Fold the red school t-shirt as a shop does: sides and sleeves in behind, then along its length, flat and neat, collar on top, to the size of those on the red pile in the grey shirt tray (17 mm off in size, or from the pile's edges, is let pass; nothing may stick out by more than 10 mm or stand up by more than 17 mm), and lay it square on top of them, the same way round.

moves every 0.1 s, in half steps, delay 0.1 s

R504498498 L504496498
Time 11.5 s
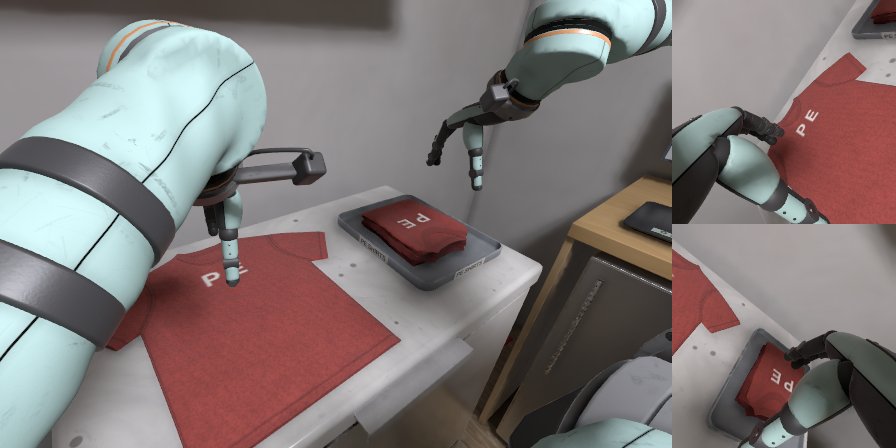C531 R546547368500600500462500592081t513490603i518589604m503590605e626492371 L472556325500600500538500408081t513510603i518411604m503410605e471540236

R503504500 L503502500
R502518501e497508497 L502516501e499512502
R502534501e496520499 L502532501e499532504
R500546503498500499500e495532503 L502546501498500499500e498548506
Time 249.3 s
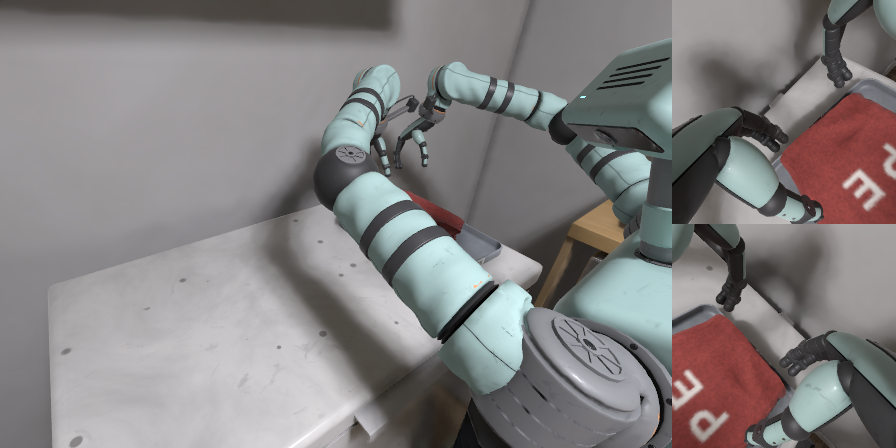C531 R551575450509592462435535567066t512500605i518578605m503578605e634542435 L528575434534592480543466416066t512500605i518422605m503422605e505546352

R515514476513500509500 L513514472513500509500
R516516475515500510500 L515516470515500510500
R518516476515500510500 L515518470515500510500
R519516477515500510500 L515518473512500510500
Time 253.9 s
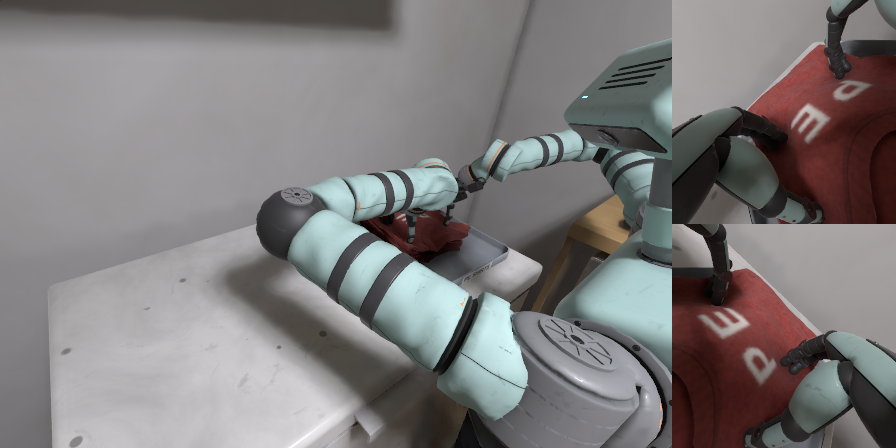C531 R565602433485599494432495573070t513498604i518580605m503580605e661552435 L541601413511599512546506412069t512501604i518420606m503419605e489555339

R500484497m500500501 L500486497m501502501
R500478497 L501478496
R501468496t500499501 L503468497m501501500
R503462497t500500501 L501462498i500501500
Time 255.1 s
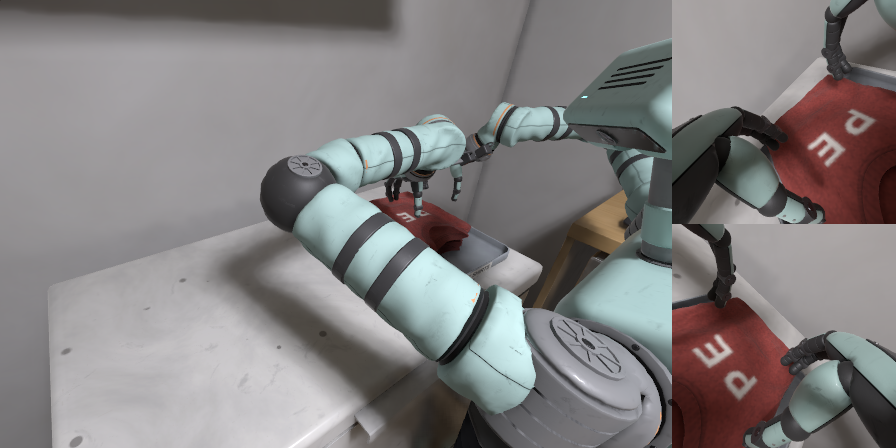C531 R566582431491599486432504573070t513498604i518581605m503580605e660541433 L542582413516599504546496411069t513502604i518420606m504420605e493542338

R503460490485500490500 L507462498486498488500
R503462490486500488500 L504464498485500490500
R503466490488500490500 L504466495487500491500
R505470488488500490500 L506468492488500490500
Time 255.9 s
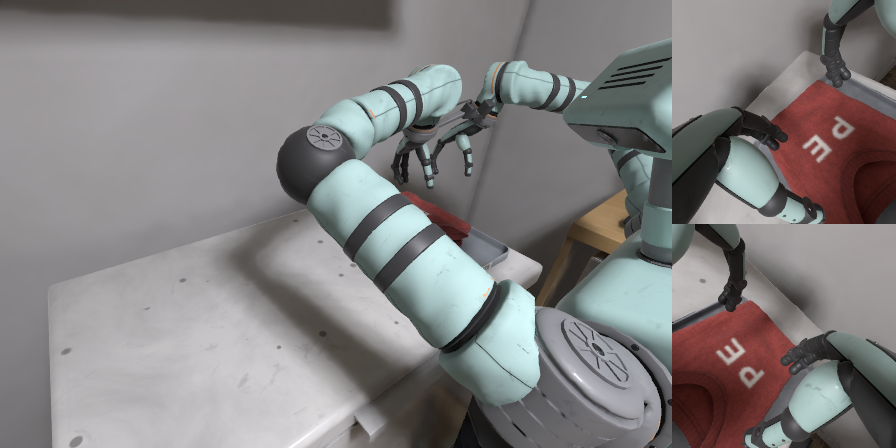C531 R568569427506594466434529569070t513498604i518581605m503580605e655535431 L545569411531594485544471415069t513502604i518420606m504420605e497535339

R502494494497500497500 L502494494
L501496496498500499500
R500496497
hold
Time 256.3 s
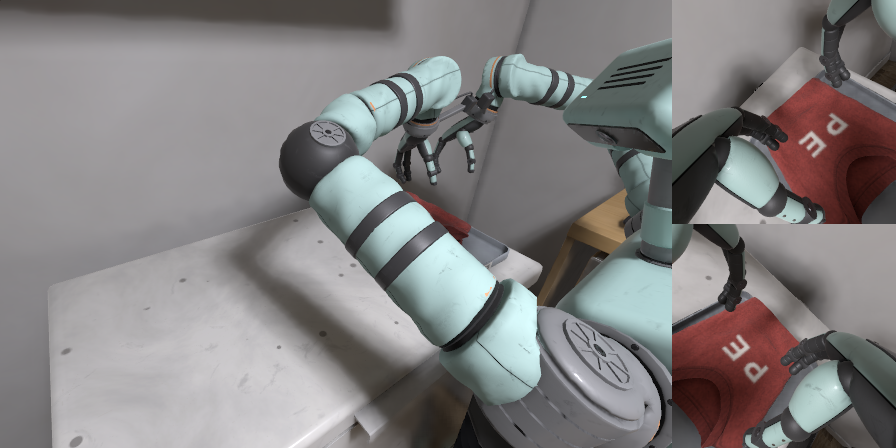C531 R569568426508593464434532568070t513498604i518581605m503580605e654535431 L546568410533593482543469416069t513502604i518420606m504420605e497535339

Rt500503500i500497500m500497500 Lt500498500i500502500m500502500
R499504502503500503500t500506501i499495501m500498501 L496504499503500503500t500495500
R499512504507500504500t500502500i500498500m500498500 L493512499506500505500t500498500i500501500
R499518507510500506500m500499500 L489518501509502508500
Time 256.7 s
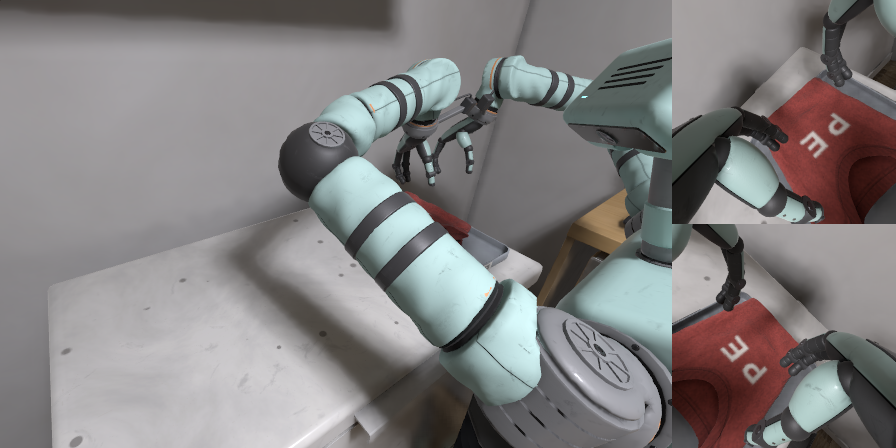C531 R569569427506594466434529569063t513502605i518577605m503578605e655535431 L545570410531594484544471415064t513499604i518422606m504421605e496535339

R497524510512500508500t500499500 L486524501511502509500
R497528510515500507500 L486528501512502510500
R497528510515500507500 L485528503512502510500
R497526510513500509500 L485528503512502510500
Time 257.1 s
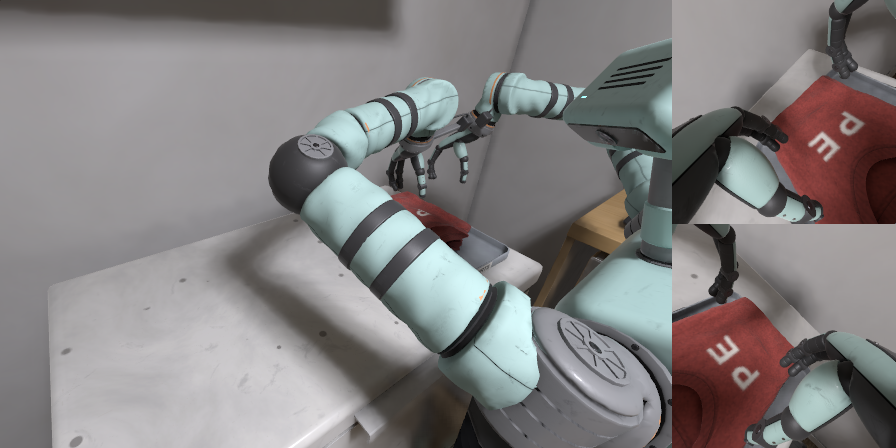C531 R568575430502597475433520571064t513501605i518578605m503578605e657538432 L542575412524597491544481412065t513499604i518422606m504422605e494538338

R497528510513500509500 L485528503512502510500
R498528512515500510500 L485528503512502510500
R497528513515502510500 L485528503512502510500
R495528512515502507500 L485528503512502510500
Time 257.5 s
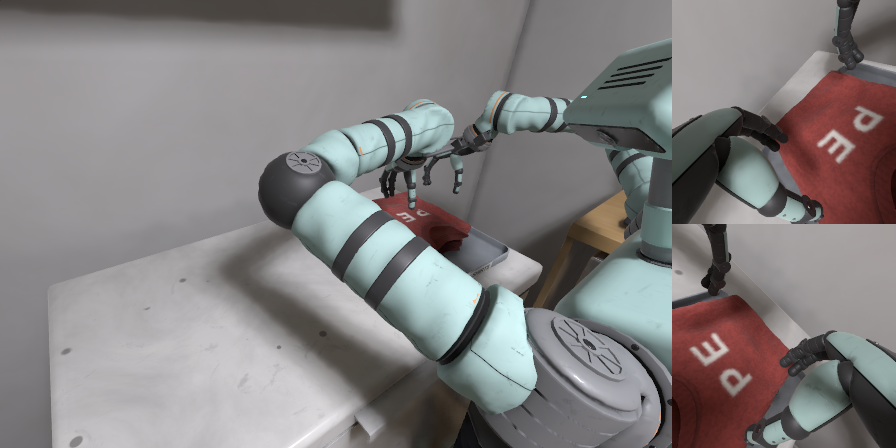C531 R567582434494599485432507573064t513501605i518578605m503578605e659542433 L538582413517599500544492411065t513499604i518422606m504422605e491543336

R495526509513500506500 L485526503512502510500
R496520507510500506500 L487522500511502509500
R499518504509500505500 L493518499508502506500
R502528501505500504500 L496528499
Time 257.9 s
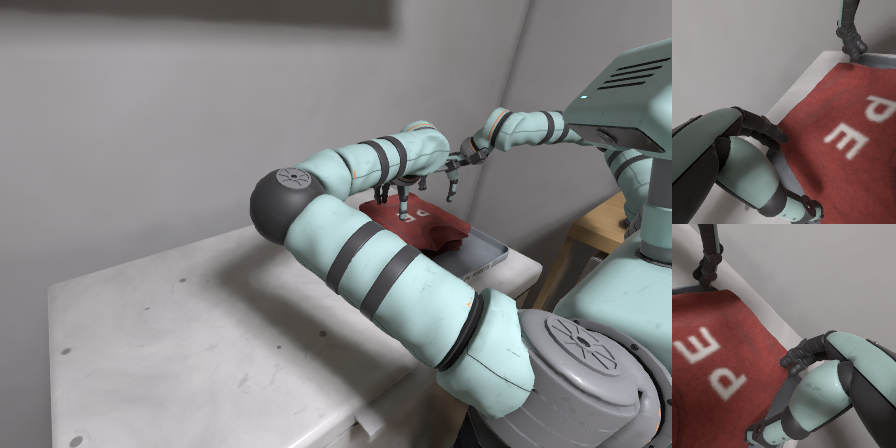C531 R566589436489599494432497573064t513501605i518578605m503578605e661546434 L534589414509599508543503410065t513499604i518422606m504422605e488548335

R501540498 L498540499
R498544499 L500544497
R498544499 L500542497
R501536496 L500534497
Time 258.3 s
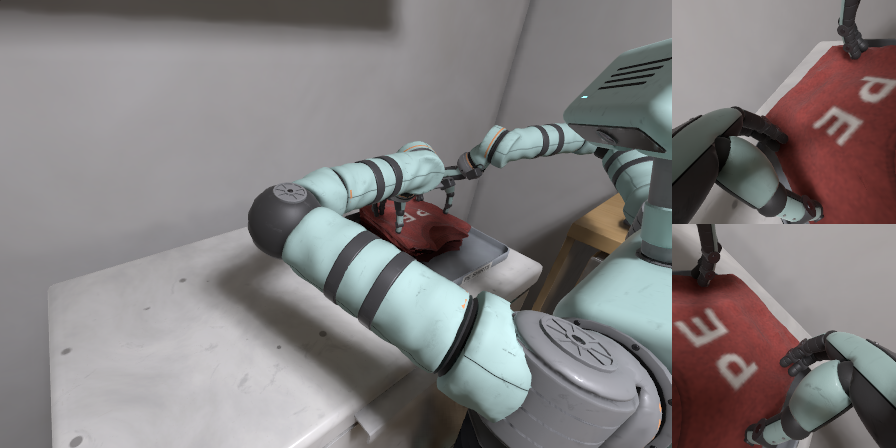C531 R565597437488599495432496573064t513501605i518578605m503578605e661549435 L534597414509599508543504410065t513499604i518422606m504422605e488553336

R503526497 L503526497
R501516498 L503516497
R501510498 L500510497
Ri499500501 L498506499
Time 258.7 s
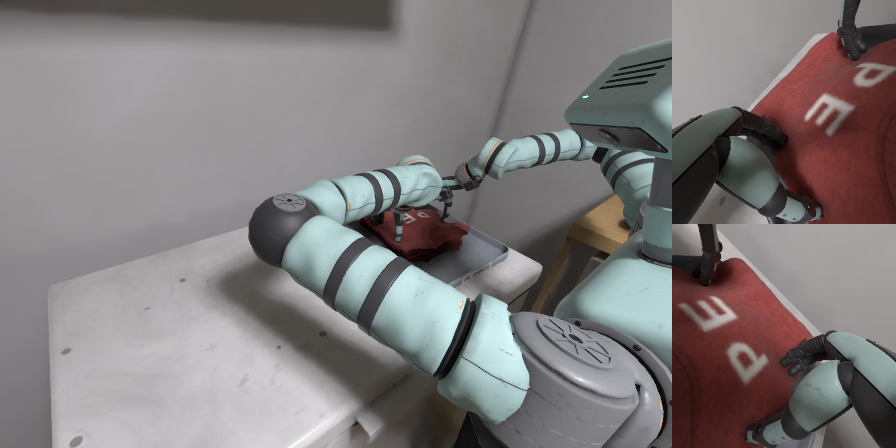C531 R566602437488599495432496573064t513501605i518578605m503577605e660552435 L535602414509599509542504410065t513499604i518421606m504422605e487556336

L498502499
R498492499i499499501 L498492499
R498478499 L498478499m499500500
R500462500i500499500m500501501 L500464500t500501500i500501499
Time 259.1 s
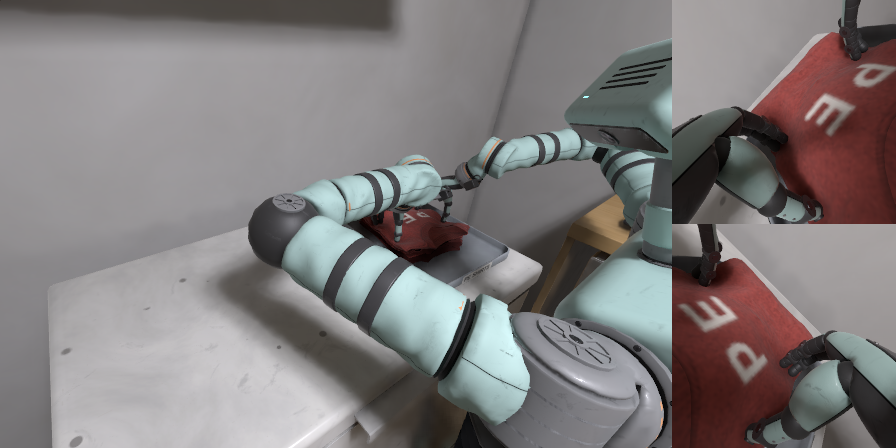C531 R565601437488599495432496573064t513501605i517578606m503577605e660552436 L534601414509599508542504410065t513499604i518421606m504422605e487556336

R499452502 L499452502
R495456506502502501500i500502500m500499501 L494456508502498501500t500501500i500499500
R490468512t500505500i500499500m500497500 L490470515503498503500t500501500m500499500
R484490518503504500500t500510500i500496500m500496499 L487490521
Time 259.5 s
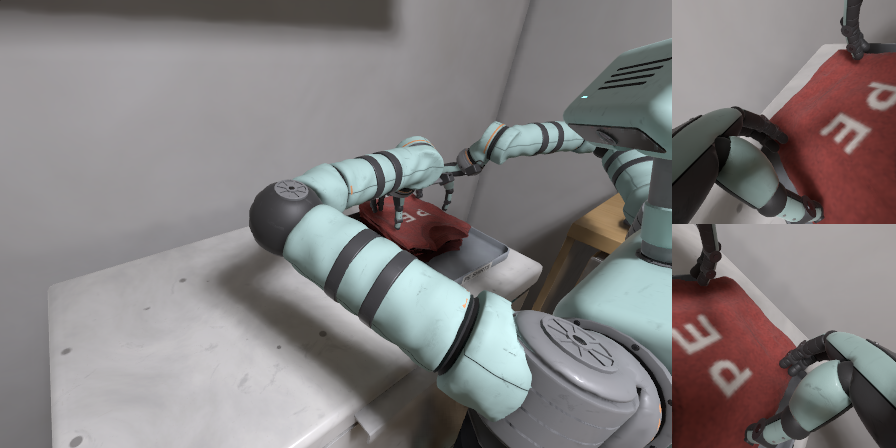C531 R564593439488599495433495574063t513502605i517578606m503577606e660548435 L533593417508599509543505410066t513500604i518421605m503422605e488551336

R483510520t500513500i500493500m500495499e479502506 L486510522
R490526512t500496500i500501500m500502500 L491526513
R497534500 L499534502
R501532496i500504499 L501532496
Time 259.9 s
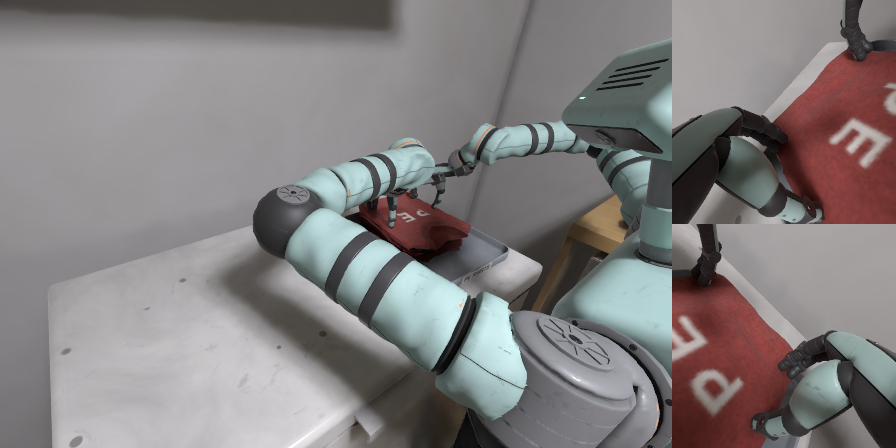C531 R562597442488599496434495575055t513508605i517575606m503575605e657549436 L531597420508599509543505410067t513501604i518421605m503421605e489554338

R501526496 L501524496
R501518498 L500516497
R501512498t500497499 L500512497
Ri500501500 Lm501500500
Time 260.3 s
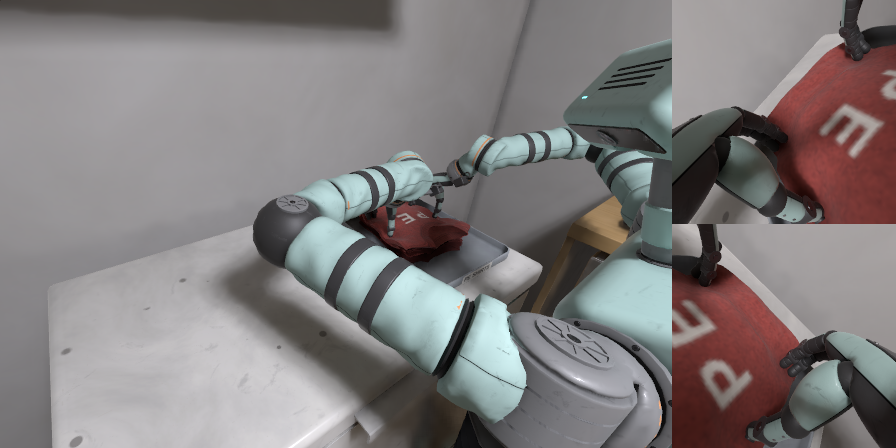C531 R562602442488599497434494575061t513503605i517577605m503577605e657552436 L531602420508599510543505410067t513500604i518421605m503421605e488558338

R498502499t499496499
R498492499m500501500 L500490500
R501478498t499496500 L500476500m500500501
R500462500m500502500 L500464500
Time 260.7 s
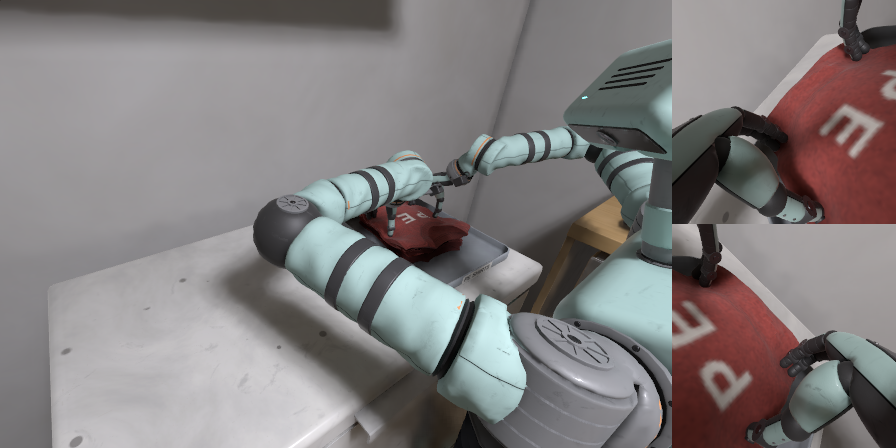C531 R562601442488599496434495575063t513502604i517578605m503577605e657552436 L531601420508599509543505410067t513500604i518421605m504421605e488558338

R497452500500502500500m500502499 L499456502
R492458506m500501499 L492458509
R488472514500504500500t500502500 L489470517500498500500
R484492518500506500500m500499500 L486490522m500500499
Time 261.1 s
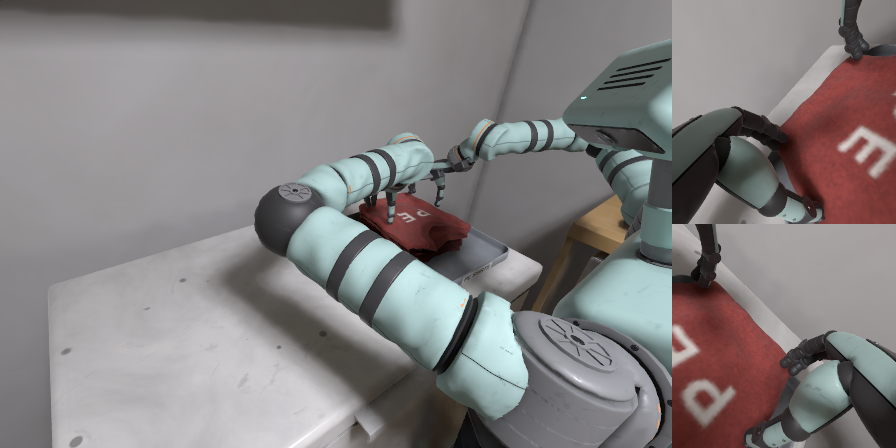C531 R560593444488599496435495576067t512499604i517578605m503578605e656548436 L530593422508599509544505410067t513501604i518421605m504421606e489553338

R484510518 L485510524500498500500
R491524511502502501500 L491526513
R497534500 L497532503
R501532496 L500530497
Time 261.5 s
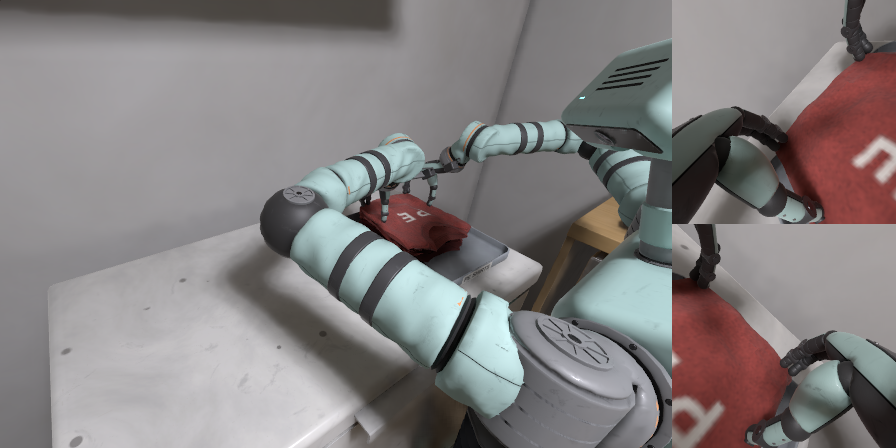C531 R558598447488599497437495577065t512501604i517578605m503578605e653551437 L527598426508599509545505411067t513501604i518421605m504421605e490557340

R501526496 L501524496
R500516497 L501518496
R500510500 L501512498
hold
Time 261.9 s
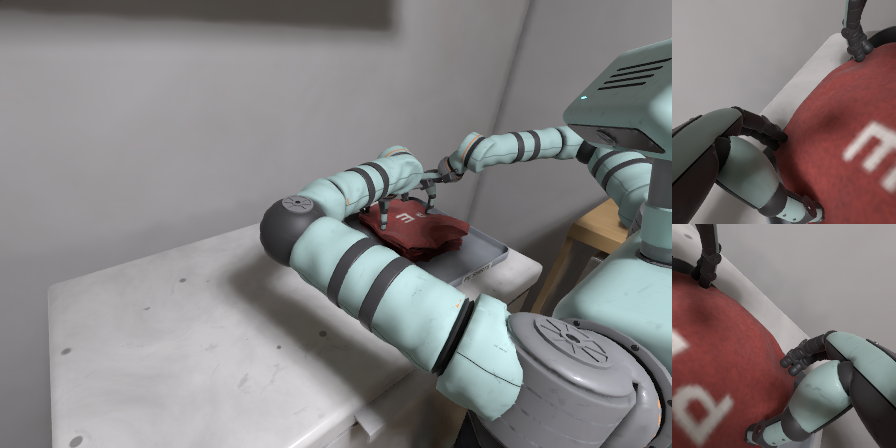C531 R558602447487599497437494577064t513501604i517578605m503578605e653553437 L527602426508599509545505411067t513501604i518421605m504421605e490559340

R501502498m500500501 Lm499499501
Lt499501500
hold
Li500499500
L500500497
Rt499500501i501499501
Li499500500
hold
L501498498m501500499
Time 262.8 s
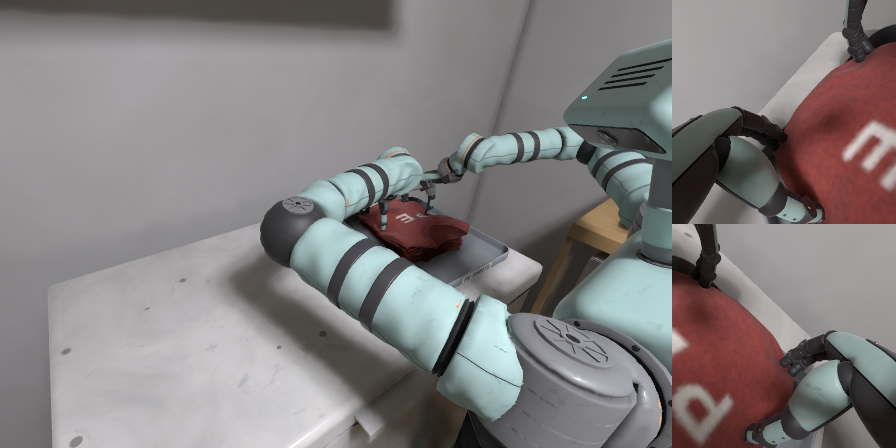C531 R558602447488599497437495577064t513501605i518578606m503578606e653553437 L527602426508599509545505411068t513501604i518420605m503420606e490559340

R498490499500502500500 L501490498503500500500
R498480499 L501478498t499499500i500501500m500501500
R498466496500498500500t499500499i499500499 L502466501t500495500i500503500
R495456496500496500500 L505456504500502500500t500490501i500506501m500503501
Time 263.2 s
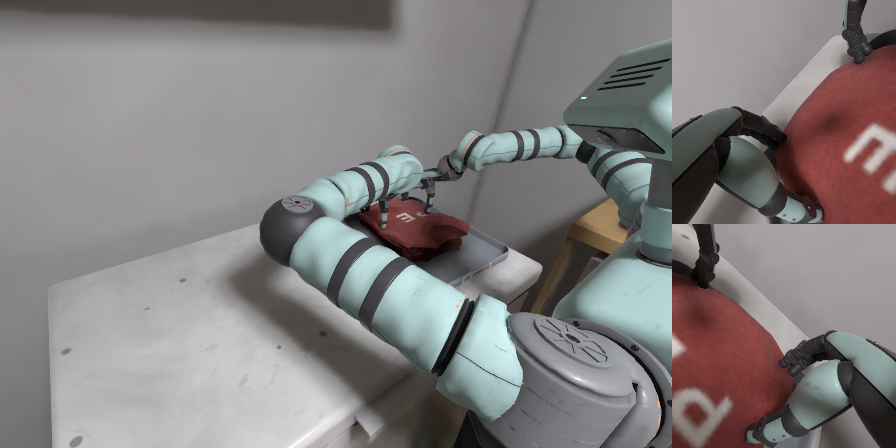C531 R558600447488599496438495578064t513501605i518577606m503578606e653552437 L528600426508599510545505411068t512501604i517420605m504420605e490559340

R487460497500488500500 L509460511500504500500t501485501i500509501m500505500
R477472496498480499500i500501500 L514472520500506500500t501486500i500509501m500506500
R470492495498474499500t501500500 L518492528500510500500i500507499m500505499
R470508495500470500500 L516508527502512501500t499506499i501496499m500501500
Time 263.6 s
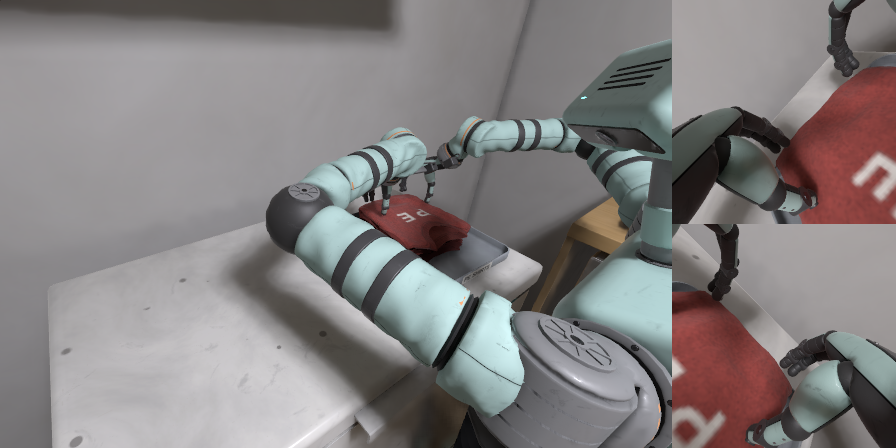C531 R555593446489599495431496572064t512501604i517577605m503578606e651550437 L529593429509599510542505409048t513488605i517429606m503425605e492555342

R481508497500482500500 L510510513t499505499i501500499m500505500
R495502496500494500500 L504502501m500504500
Lt500501500
hold
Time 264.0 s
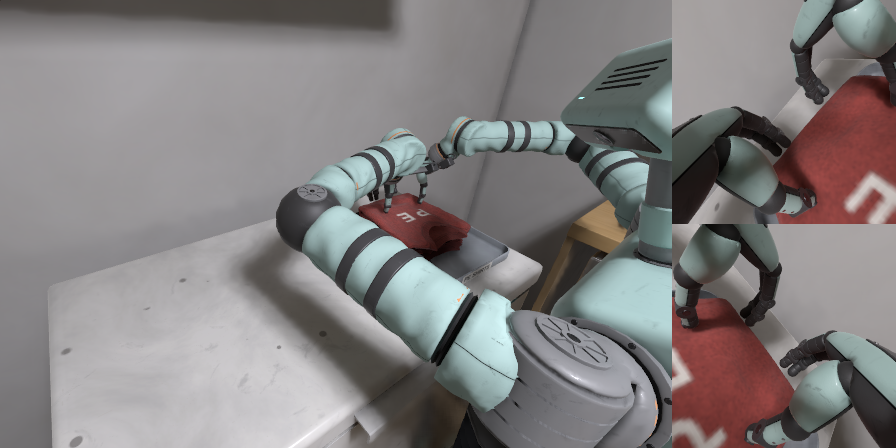C531 R551595446490599493421497562064t513501604i518578605m503578606e649552438 L532595433508599509537506407047t513490604i518430605m503430605e494557345

hold
hold
hold
R500488497498502499500t500495500i500504500m500504500 L500488497498498499500t500505500i500495500m500495500
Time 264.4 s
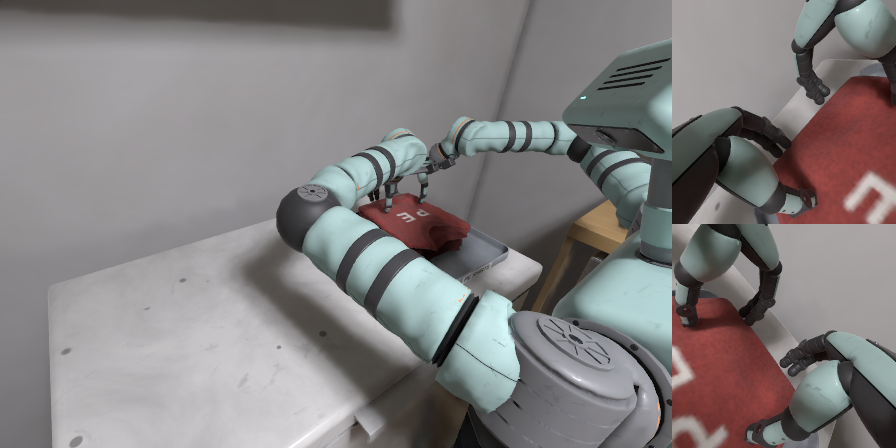C531 R551595446490599493421497562064t513501604i518578605m503578606e649552438 L532595433508599510537506407047t513490605i518431605m503431605e494557345

R501478498494504498500t500492500i500507500m500508500 L498478496495496496500t500510500i500490500m500490500
R502470501491508495500i500507500 L495468496492496491500t500515500i500485500m500485500
R500464506490510494500 L493460499489494488500t500513500i500490501m500488500
R499460507487510491500 L490460499486494488500i500493500
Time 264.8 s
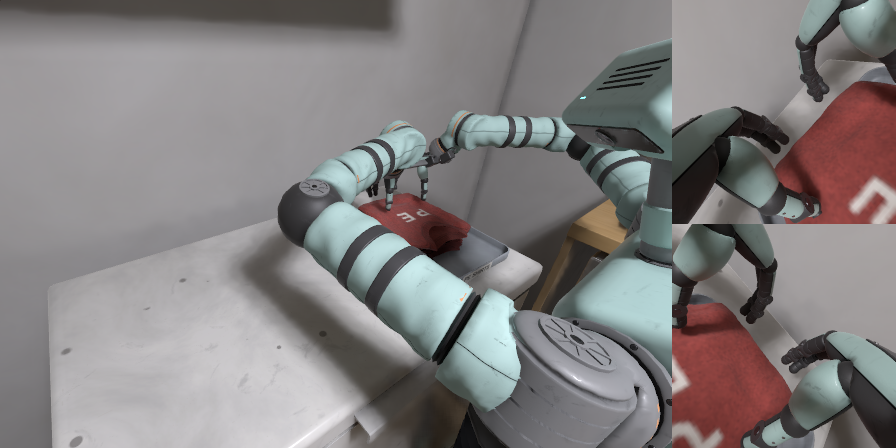C531 R551591446492599489423501564078t513494604i518585605m503584606e648550437 L531591433512599506539501408065t513499605i518421606m503422605e495555345

R499460507485508490500 L488462498483496489500
R499460510485506487500 L488460498483496489500
R501462511485504487500 L487460500483496489500
R500464513483502489500 L486464501483498489500
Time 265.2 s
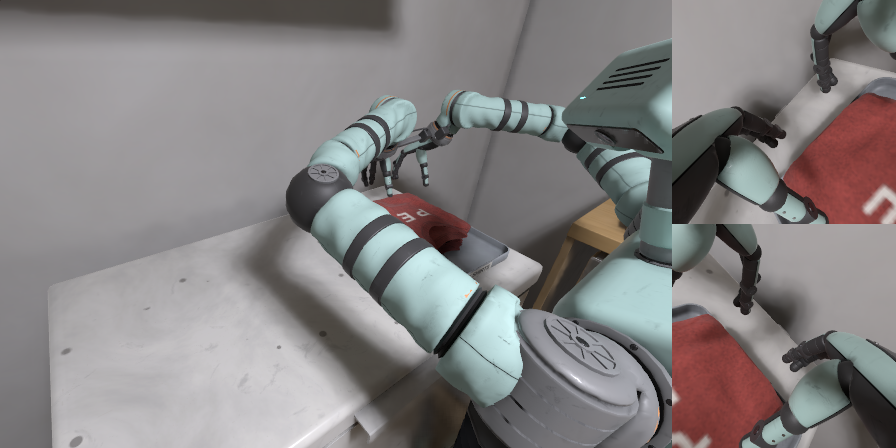C531 R551583449499598478428514568080t513493604i518586605m503585606e643546436 L529583433521598495542487410080t512507604i518414605m503415605e498550347

R500464516483504489500 L486466501485498487500
R501466517485504487500 L483468501485496487500
R501468517485504487500 L480468502483496489500
R501470517486504488500 L482472500485498490500
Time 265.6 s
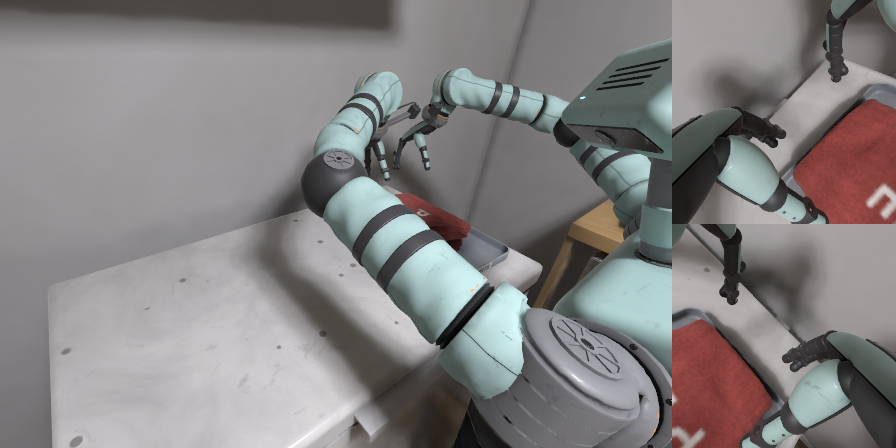C531 R552576452507594466432530567080t513493604i518586605m503585606e636542435 L526575434531594484542471414080t512507604i518414605m503415605e503546350

R503472518487504491500 L483476501488498490500
R501480514491502492500 L486482501489498491500
R501486508494500495500 L491488498493498496500
R500492503497500497500 L495492496496500499500
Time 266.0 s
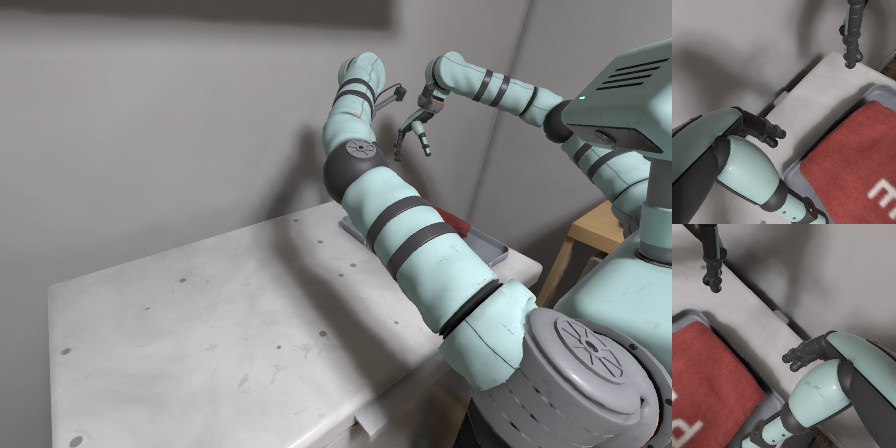C531 R552571456513589456436541565080t513493604i518586605m503585606e629540433 L522571434539589474540459418080t512507604i518414605m503415605e510544355

R501496498
hold
hold
hold
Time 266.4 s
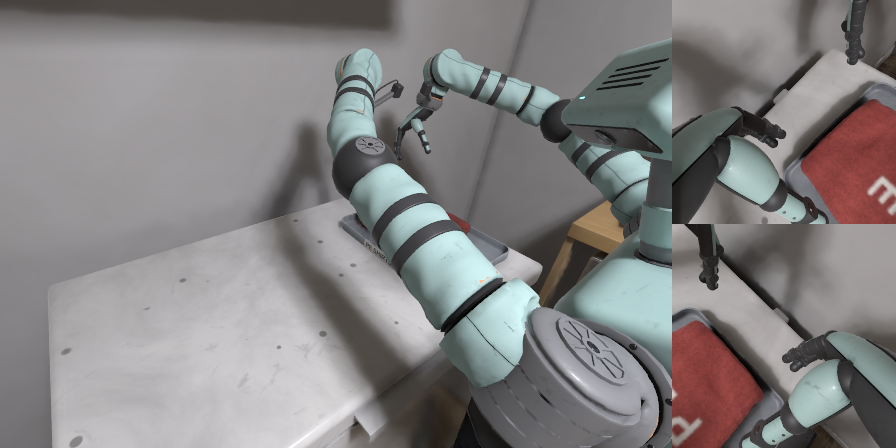C531 R552570457514588455437543564080t513493604i518586605m503585606e627540433 L522570435539588473540457419080t512507604i518414605m503415605e512543356

hold
hold
L501498493
hold
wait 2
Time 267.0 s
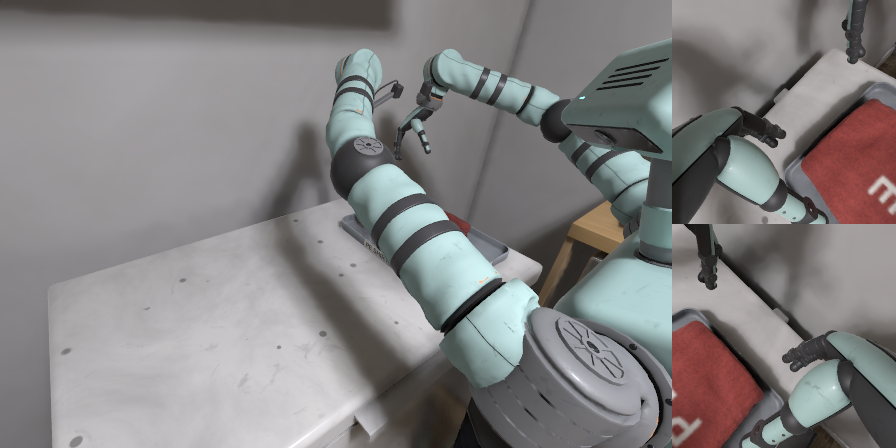C531 R552570457514588455437543564080t513493604i518586605m503585606e627540433 L522570434539588473540457419080t512507604i518414605m503415605e512543356

R505496491t500496499i500503499m500504500 L506498490502500501500t500503499i500497499m500496500
R510496485502502501500 L510498482
R517494477504500501500i500503499 L514496475504500501500t500503499
R522494471504500501500 L519494469506500502500
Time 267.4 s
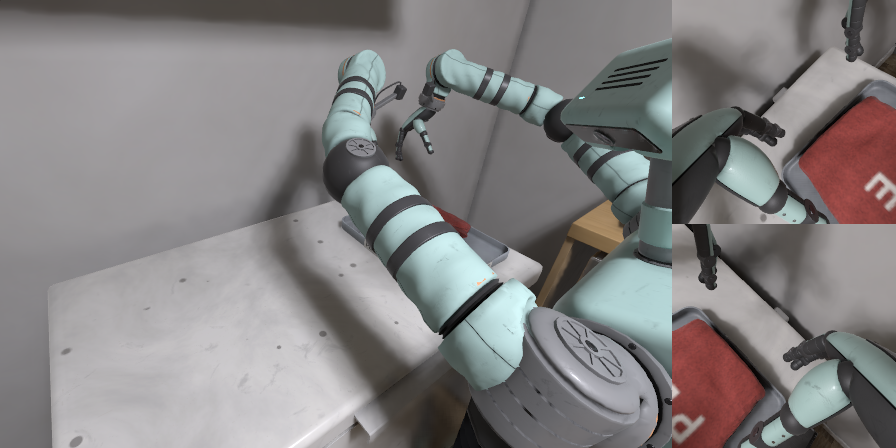C531 R554570455513589456437542565081t513490604i518588605m503589606e630540433 L523570432539588474541458419081t512509603i518412605m503411605e509543354

R525494464505500504500 L522492461505500504500m500499500
R530494462505500504500 L525494458505500504500
R530492462505500504500 L527494460506500502500
R530492462505500504500 L527494460506500502500
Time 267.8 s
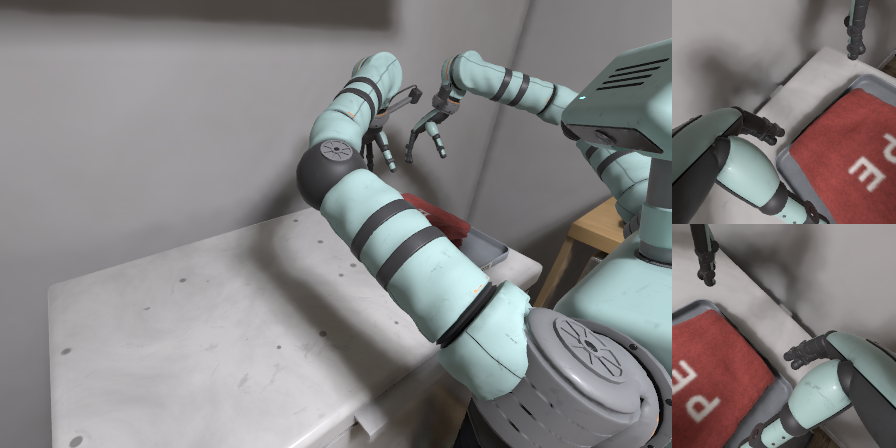C531 R559569448511591459436538567081t513489603i518589604m503589606e639539434 L528570425536591478542463417081t512510603i518411604m503411605e501542347

R530494462505500504500 L525494458505500504500
R530492462505500504500 L525494458505500504500
R530492462505500504500 L525494458506500502500
R530494462505500504500 L525494458506500502500
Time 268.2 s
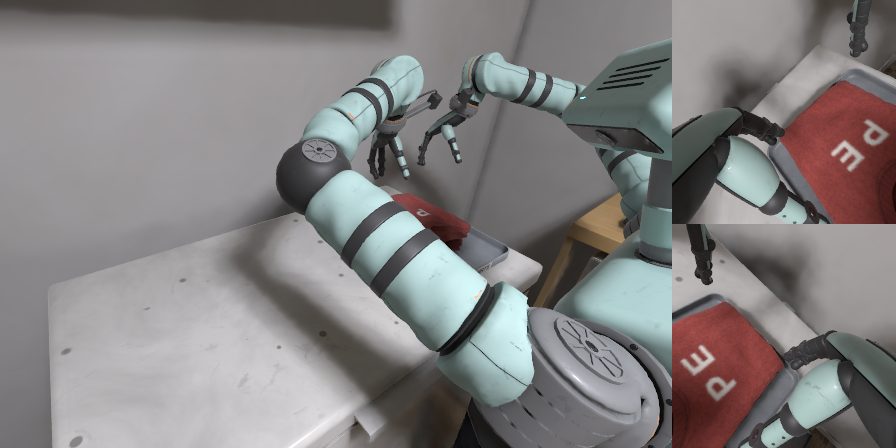C531 R567569439507593464435532569081t513489603i518589604m503589606e652537433 L534569415533593483544469416081t512510603i518411604m503410605e495540339

R530494462506500502500 L525492458505500504500
R530492462506500502500 L525492458505500504500
R530492462505500504500 L527494460505500504500
R530494462505500504500 L527496460505500504500
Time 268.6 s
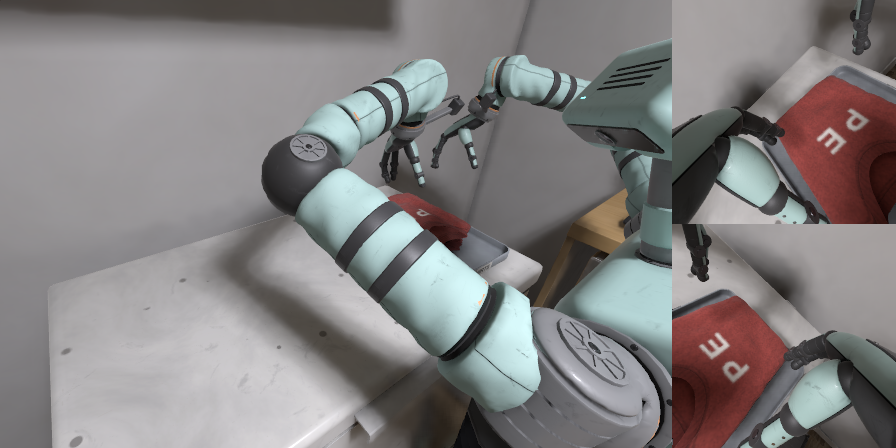C531 R572568433505595468434527570081t513489603i518589604m503589606e658537431 L539568408530594487545474415081t512510603i518411604m503410605e493537335

R527494465505500504500 L524494463505500504500
R522494471503500503500 L519494469505500504500
R517494477502500501500 L514496475
R511496483503498500500 L510496482502502501500
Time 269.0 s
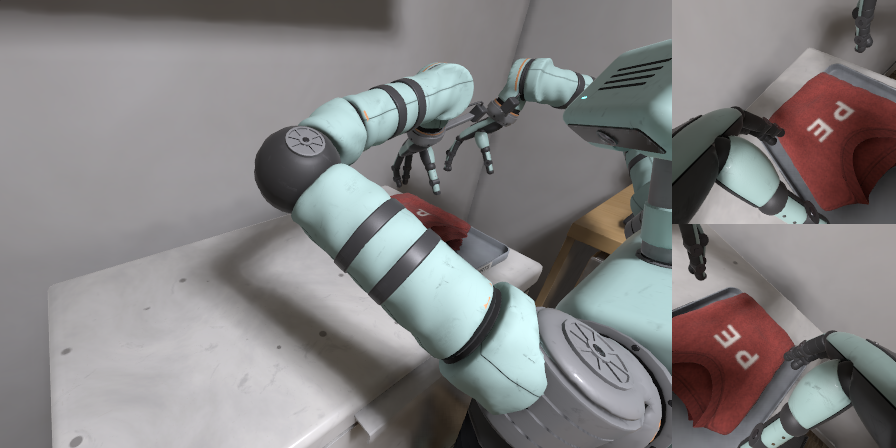C531 R578567426502596471433523571081t513489603i518589604m503589606e665536429 L544568401527596490546478414081t512510603i518411604m503410605e492534331

hold
R501496496500500500500 L501498496500500500500
hold
hold
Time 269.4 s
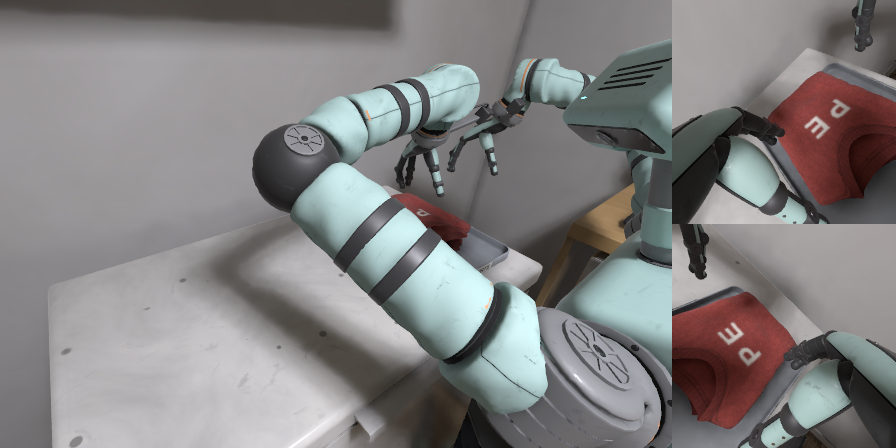C531 R579567425502596472433522571081t513489603i518589604m503589606e667536428 L545568399527596491545479413081t512510603i518411604m503410605e491534330

hold
hold
hold
L501496498
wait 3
B496500500
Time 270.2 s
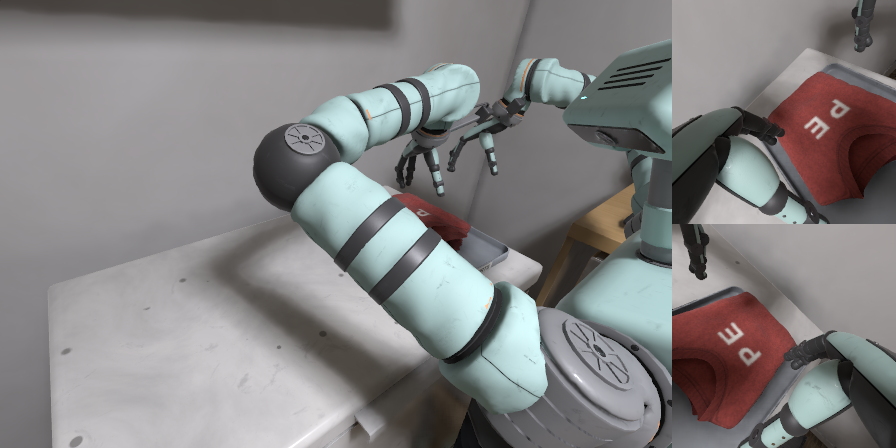C531 R579567425502596472433522571081t513489603i518589604m503589606e667536428 L545568399527596491545479413081t512510603i518411604m503410605e492533331

B486500500
B472500500
B458500500
B448500500
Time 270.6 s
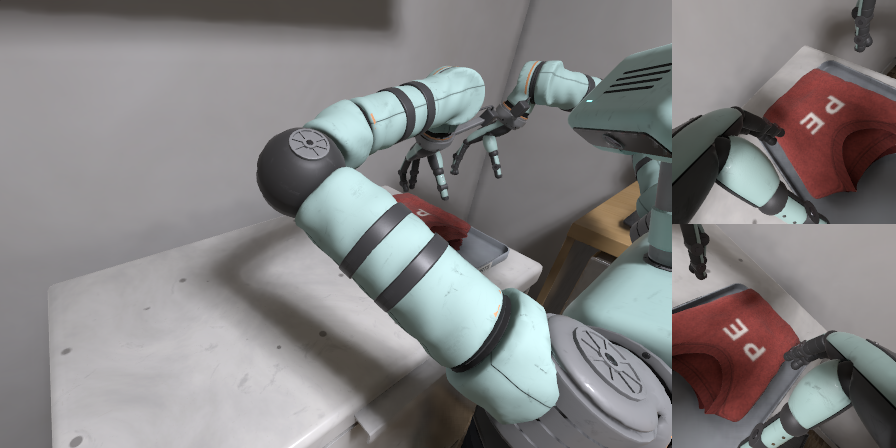C531 R583568419502596471433523571081t513489603i518589604m503589606e674536419 L549568394527596490545478413081t512510603i518411604m503410605e499533321

B444500500
L498498499 B444500500
B449500500
B459500500
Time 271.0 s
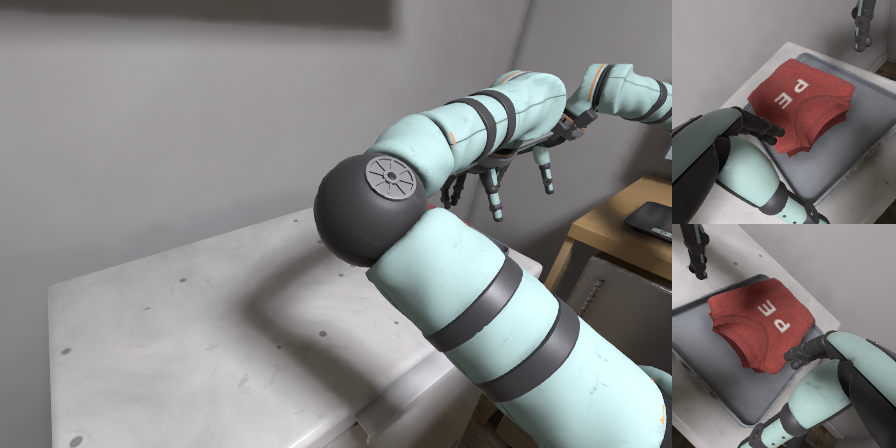C531 R597567400502596472433522571081t513489603i518589604m503589606e685536404 L564567375526596491545479413081t512510603i518411604m503410605e510533306

B471500500
B485500500
hold
hold
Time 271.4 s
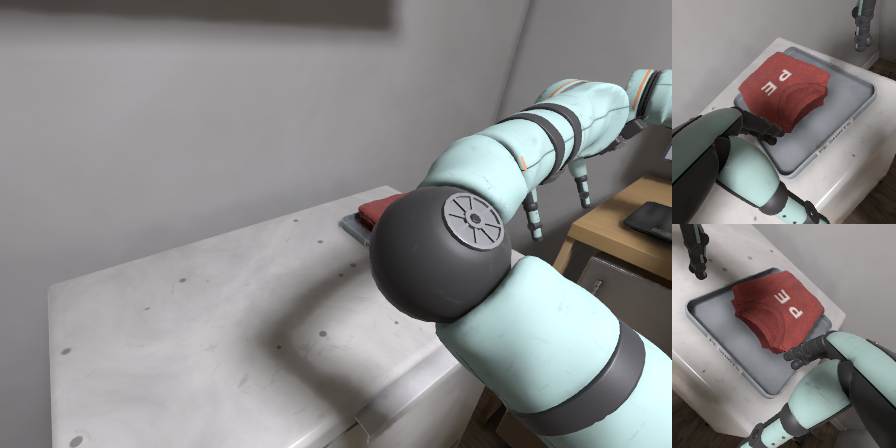C531 R605567389502596472433522571081t513489603i518589604m503589606e692536394 L572567364526596491545479413081t512510603i518411604m503410605e518534296

hold
hold
R506492490
hold
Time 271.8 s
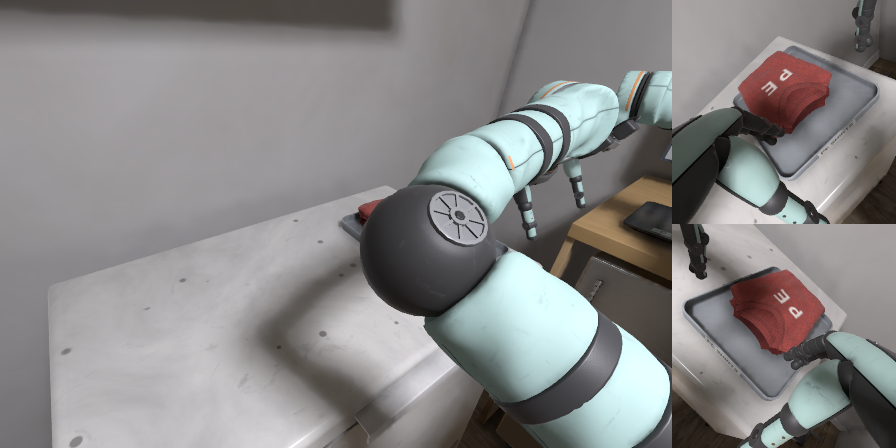C531 R604568391502596471433523571081t513489603i518589604m503589606e693536394 L571568365527596490545479413081t512510603i518411604m503410605e518533296

hold
hold
hold
R499498502t500501500i500497501m500499499 L497498500t500496501i500501500m500501500
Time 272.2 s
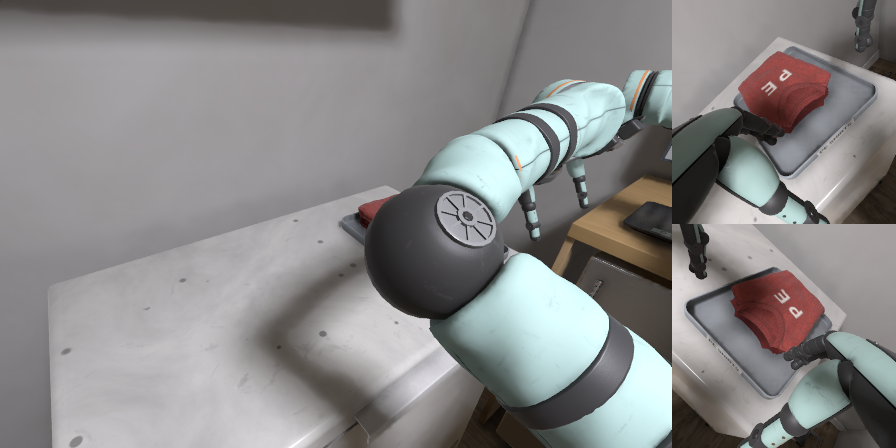C531 R605567390502596472433523571081t513489603i518589604m503589606e693536394 L571568365527596491545479413081t512510603i518411604m503410605e518534296

R498500506502502501500t500506501i500490501m500494499 L492500503502498501500t500489501i500507501m500507500
R492506512503502500500t500512501i500485501m500489500 L485506508t500484501i500512501m500512500
R487508518503504500500t500515501i500488500m500487500 L480508514502496501500t500486501i500509500m500512500
R484510525503504500500t500513500i500489499m500487500 L473510519502496504500t500488500m500512500
